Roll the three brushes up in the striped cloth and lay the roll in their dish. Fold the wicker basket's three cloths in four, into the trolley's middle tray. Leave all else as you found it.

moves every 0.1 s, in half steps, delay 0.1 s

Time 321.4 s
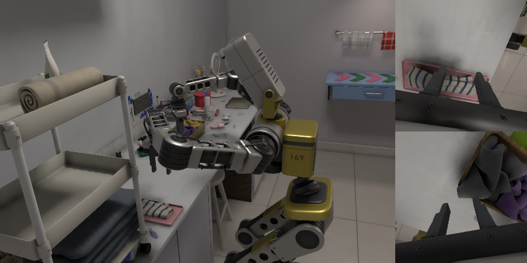C523 R473662632500600500468500595043e541604657 L460661533500600500593500463052e481608464

R494520500500502500500
R489542500
R489548500
R493538499
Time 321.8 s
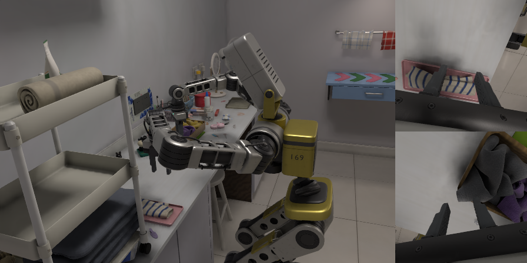C523 R472667633500600500469500595043e540607657 L460661533500600500593500463052e481608464

R497522500
hold
hold
hold
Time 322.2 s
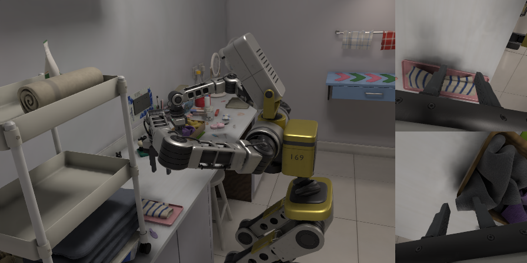C523 R471672633500600500469500595043e538609657 L460661533500600500593500463052e481608464

R500502500
R500506500
R500510500
R500512500
R500512500
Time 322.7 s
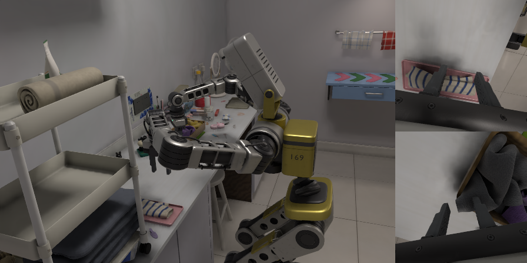C523 R471674633500600500469500595043e538610657 L460661533500600500593500463052e481608464

R500510500
hold
hold
hold
R499502501499498499487
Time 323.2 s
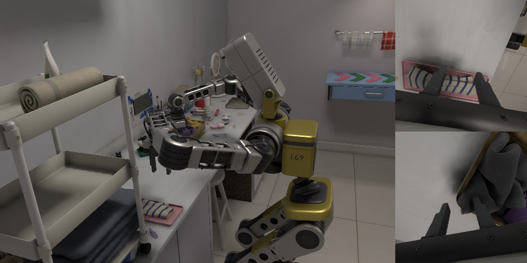C523 R471675633500600500469500595043e538611657 L460661533500600500593500463052e481608464

R497502503499498499473
R497502503
R497500503500500500492
R499500504500500500492
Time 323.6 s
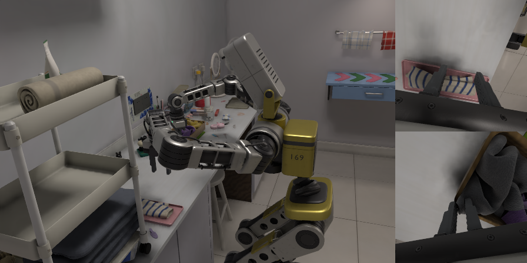C523 R471676633500600500468501595016e538611657 L460661533500600500593500463052e481608464

hold
hold
R500498500
R500496500
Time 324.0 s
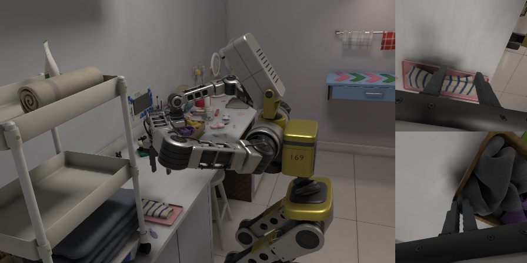C523 R470676634501600500468501595008e538611657 L460661533500600500593500463052e481608464

hold
hold
hold
R499488504
R496474510e501484496
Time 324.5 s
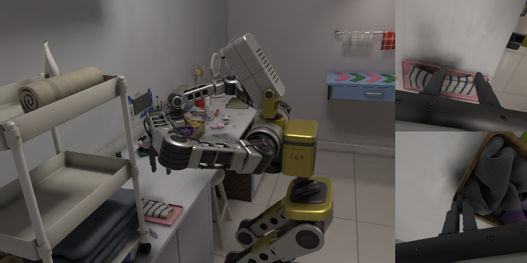C523 R470675634500600500468501595008e538611657 L460661533500600500593500463052e481608464

R493460513501500501495
R492450514501496501500
R492446517500490500500
R492448517500486500500
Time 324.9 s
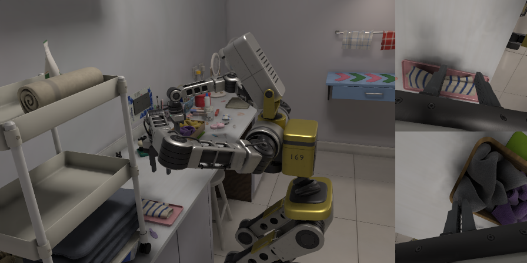C523 R469667636500600500467500594004e538607656 L460661533499600500593500463052e481608464

R492450514501482501500
R492454512500480500500
R493458510501480499500
R493460507500480500500e494482486
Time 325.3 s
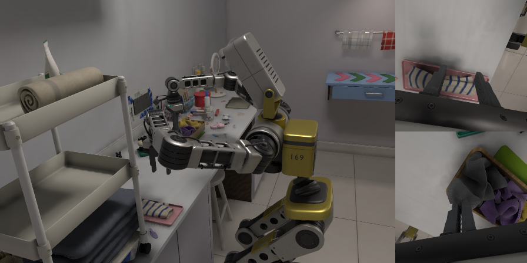C523 R467656640500600500455500590004e538605654 L460661533499600500593500463052e481608464

R495462509500480500500
R493464510501480501500
R495468509501484501500
R497478506500488500500
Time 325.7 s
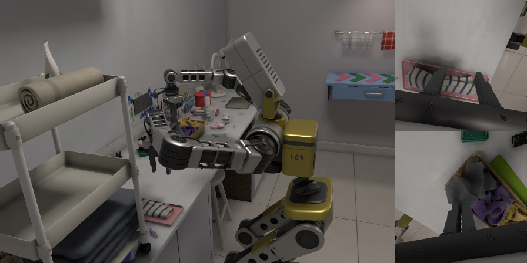C523 R466647642500600500442500582004e537602652 L460661533500600500593500463052e481608464

R499490501
hold
hold
R500500500
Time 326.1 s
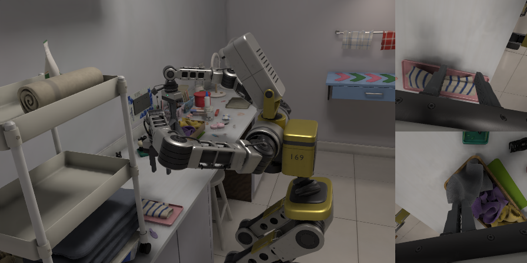C523 R465644642500600500438500579004e536601651 L460661533500600500593500463052e481608464

R500500500500498500500
R500496500
R500480500500494500500
R501458499500486500500
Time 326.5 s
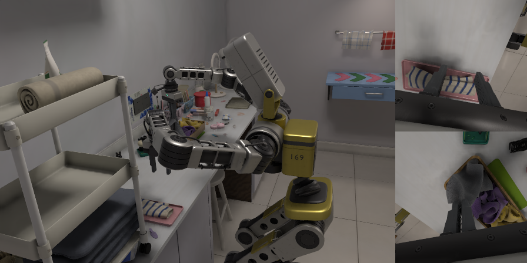C523 R465644642500600500438500578004e536601651 L460661533500600500593500463052e481608464

R503434500501480499500
R503416500501474499500
R504410496500472500500e488464458
R507410493500472500500e488464452 Le501494501
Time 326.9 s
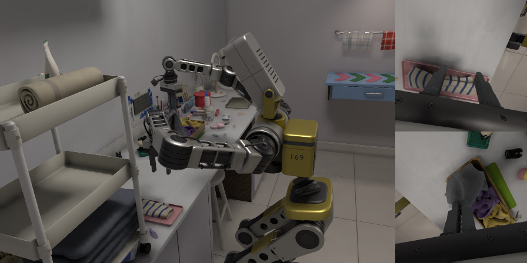C523 R466630642500600500427500569004e534597646 L460661533500600500593500463052e481608464

R511416488500474500500e489468454
R515426484500476500500e492462454
R514440483501480499500e500462453
R512456484501484499500e505468460
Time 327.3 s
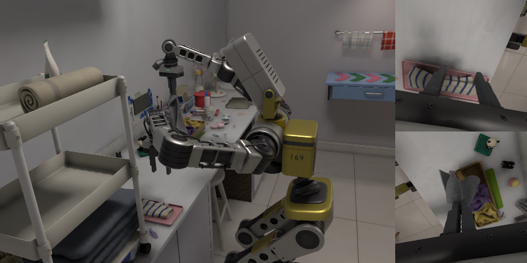C523 R468612640500600500415500553004e533589636 L460661533499600500593500463052e482607464

R510468487500488500500e505472466
R511470488500490500500e506476464
R511470486500490500500e503476459
R510472487500490500500e505482463
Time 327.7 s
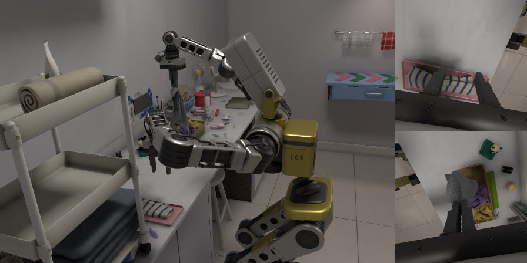C523 R471603637500600500410500544004e533582627 L460661533500600500593500463052e482607464

R508480491e505488480
R506492497499498501500e506494494
Re503498500
R500502500500498500500
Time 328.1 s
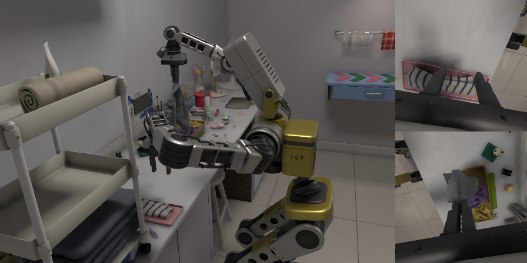C523 R472599635500600500409500540004e534579622 L460661533500600500593500463052e482607464

hold
hold
hold
hold
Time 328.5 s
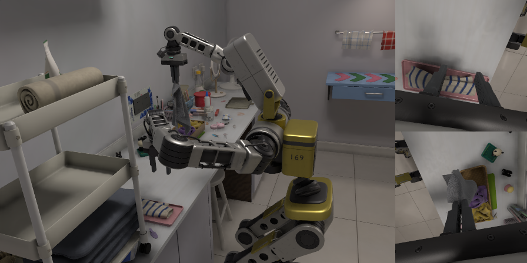C523 R472599635500600500408500540004e535579622 L460661533500600500593500463052e482607464

hold
hold
hold
hold
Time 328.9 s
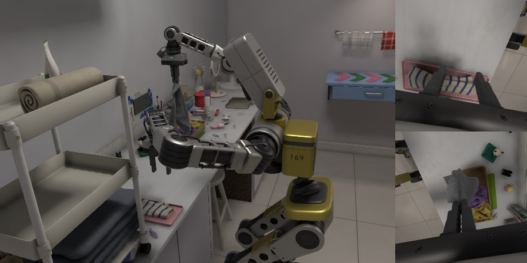C523 R472599635500600500408500540004e535579622 L460661533500600500593500463052e482607464

hold
hold
hold
hold
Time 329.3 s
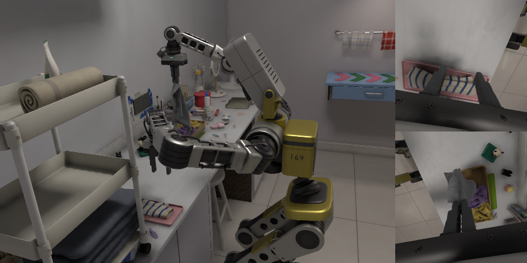C523 R472599635500600500408500540004e535579622 L460661533500600500593500463052e482607464

hold
hold
hold
hold
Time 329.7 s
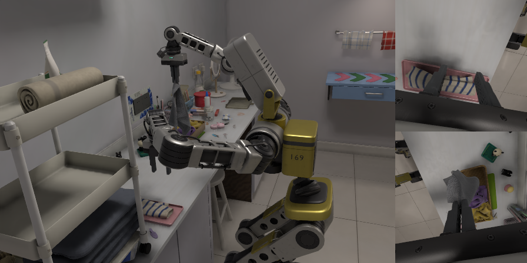C523 R472599635500600500408500540004e535579622 L460661533500600500593500463052e482607464

hold
hold
hold
hold
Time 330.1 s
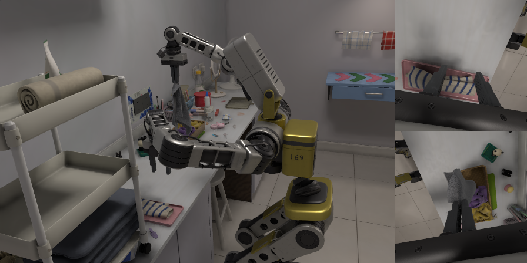C523 R472599635500600500408500540004e535579622 L460661533500600500593500463052e482607464

hold
hold
hold
hold
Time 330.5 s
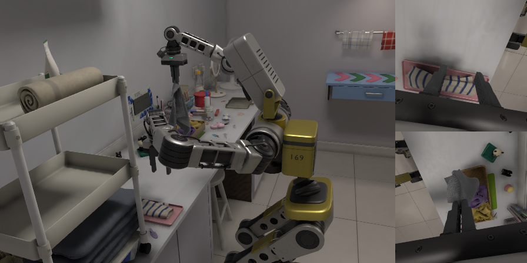C523 R472599635500600500408500540004e535579622 L460661533500600500593500463052e482607464

hold
hold
hold
hold
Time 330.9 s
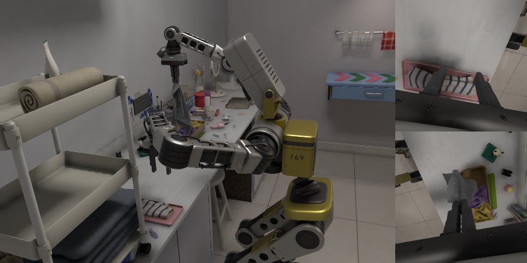C523 R472599635500600500408500540004e535579622 L460661533500600500593500463052e482607464

hold
hold
hold
hold
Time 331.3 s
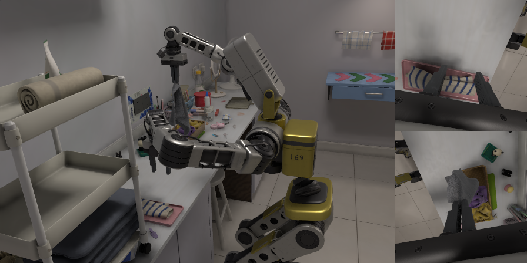C523 R472599635500600500408500540004e535579622 L460661533500600500593500463052e482607464

hold
hold
hold
hold
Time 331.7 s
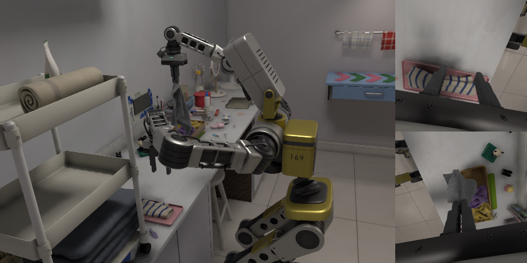C523 R472599635500600500408500540004e535579622 L460661533500600500593500463052e482607464

hold
R497500492501500501500 L503494506504500498500
R497502483 L503488511510500496500
R495506473502498504500e520484505 L503482520514500491500
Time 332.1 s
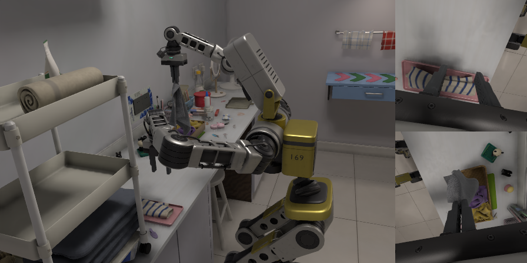C523 R472599634499600500408499540004e535578622 L460660534500600501593501463052e482607464

R494508466503498506500e524482509 L503478525518500490500
R495506465503498506500e520486508 L505476527521500490500
R493506463502498507500e514492505 L505476524521500490503
R493506463502498507500e511494505 L505476527521500490500
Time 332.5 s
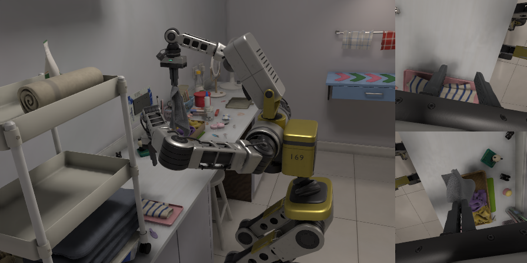C523 R471601627496600502408496539004e539575623 L461655538507599514593499463052e482608463

R493506463503498506500e509496505 L505474527520500491500
R493506463503498506500e506496506 L505474527520500491500
R493508463503500506500e504498504 L503474525522500491500
R493508463502500507500e503500506 L503474525521500490500
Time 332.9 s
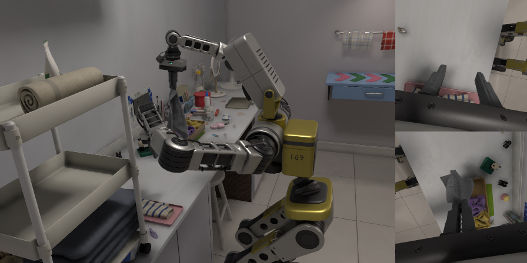C523 R470602619492600504408491538004e541574624 L462650544514595529593498463055e482609462

R492506462502498507500e499502501 L503474525521500490504
R492506465503498506500e498500496 L505474527521500490500
R493508463504498507500 L505474524521498490500
R495506462504498507500 L505474524520500491500
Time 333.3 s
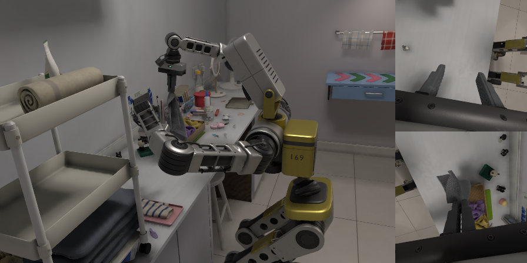C523 R468604611487599506408486537004e541574624 L463644550521587544592497462059e482611462

R495506465503500506500 L503472525520500491500
R494506472502500504500 L503478520517500491500
R495504479502498504500 L503486514513500495500
L502492507
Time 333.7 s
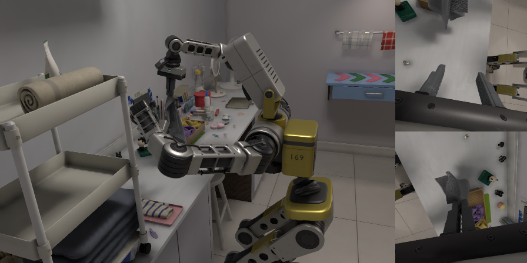C523 R467605603483598508409481537004e541573622 L464638555527578556592496462059e481613462

R500500497
hold
hold
hold
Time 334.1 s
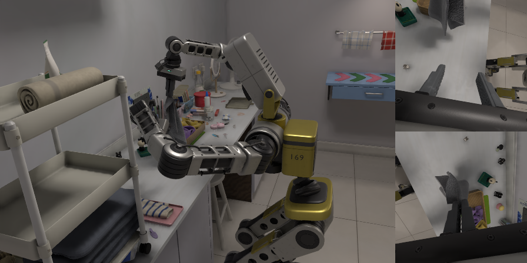C523 R467606602482598509409480536004e541573621 L464637556527577558592496462059e481613462

hold
hold
hold
hold
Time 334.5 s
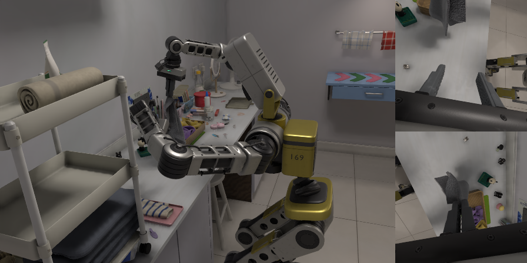C523 R467606602482598508409480536004e541573621 L464637556527577558592496462059e481613462

hold
hold
hold
hold
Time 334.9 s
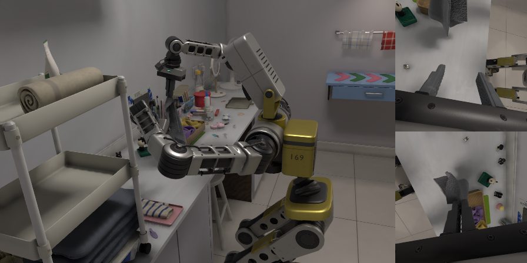C523 R467606602482598508409480536004e541573621 L464637556527577558592496462059e481613462

hold
hold
hold
hold
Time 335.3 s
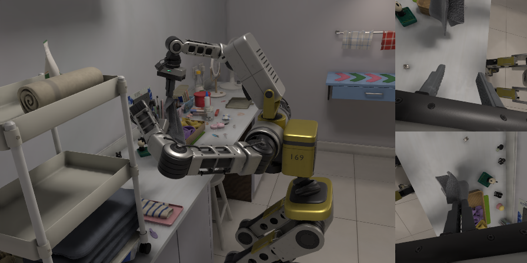C523 R467606602482598508409480536004e541573621 L464637556527577558592496462059e481613462

hold
hold
hold
hold
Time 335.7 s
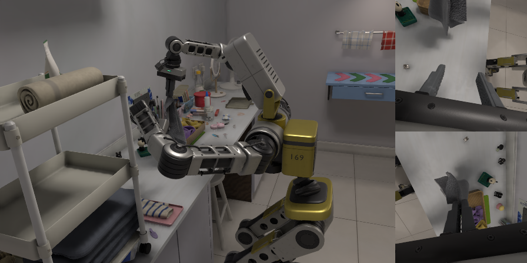C523 R467606602482598508409480536004e541573621 L464637556527577558592496462059e481613462

hold
hold
hold
hold
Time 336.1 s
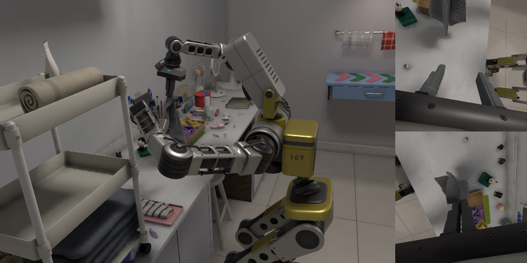C523 R467606602482598508409480536004e541573621 L464637556527577558592496462059e481613462

hold
hold
hold
hold
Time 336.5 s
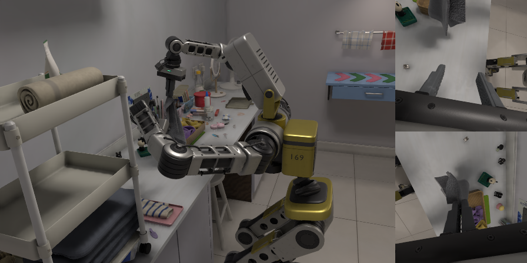C523 R467606602482598508409480536004e541573621 L464637556527577558592496462059e481613462

hold
hold
hold
hold
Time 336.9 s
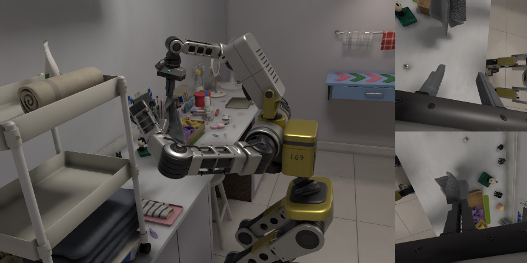C523 R467606602482598508409480536004e541573621 L464637556527577558592496462059e481613462

hold
hold
hold
hold
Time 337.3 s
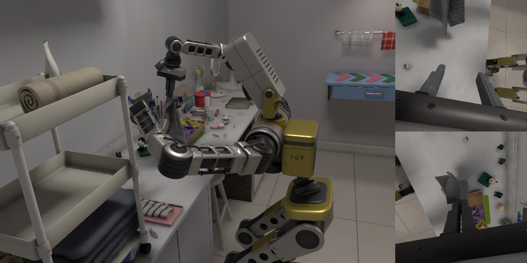C523 R467606602482598508409480536004e541573621 L464637556527577558592496462059e481613462

hold
hold
hold
L500502503501500499500
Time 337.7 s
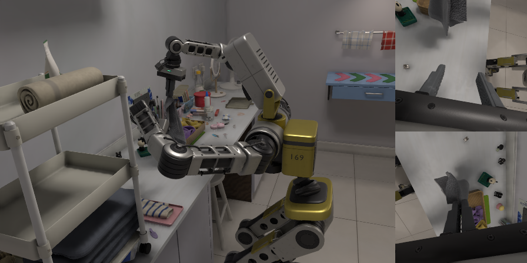C523 R467606602482598508409480536004e541573621 L464637556527577558592496462059e481613462

L499506510506500497500
L498514520508500497500
L497522533511500494500
L497526541515500493500
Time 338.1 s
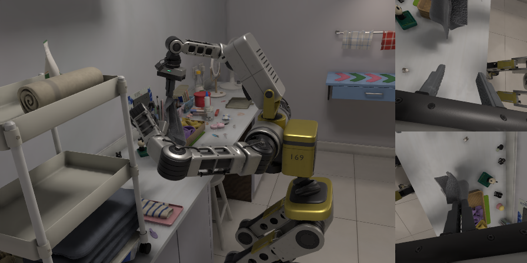C523 R467606602482598509409480536004e541573621 L464640559529573562592496462059e480614462

L495528545518500493500e488520516
L495530545518500493500
L495530545517500491500
L494528544518500493500
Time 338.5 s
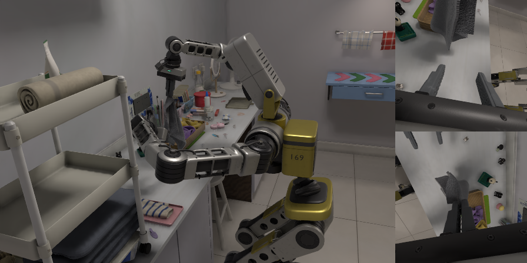C523 R467606602482598509409480536004e541573621 L463646569533563570592495461059e477619466

L495528543518498493500
L497528544520498491497
L495528545520500491500
L495528543515500493500
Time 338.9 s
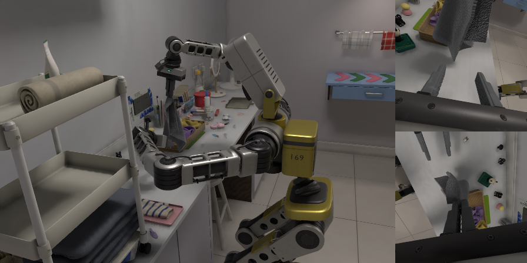C523 R467606602482598509409480536004e541573621 L462653579536550579592495461056e474627471

L495522534514500494500
L496516524510500496500
L500508511506500497500e500524506
L500502503e501510499
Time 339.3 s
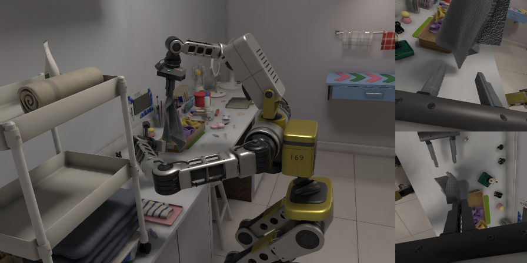C523 R467606602482598509409480536004e541573621 L461657586539541583591495460056e472635476

Le500502500
hold
hold
L501500501501494501500
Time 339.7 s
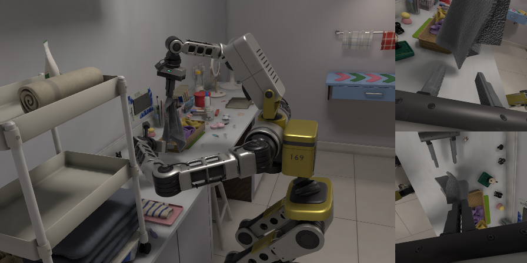C523 R467606602482598508409480536004e541573621 L461657586539540583591495460056e473637476

L503500503501486501500
L503500503504478501500
L501500501507474501500
L501502501507472501500
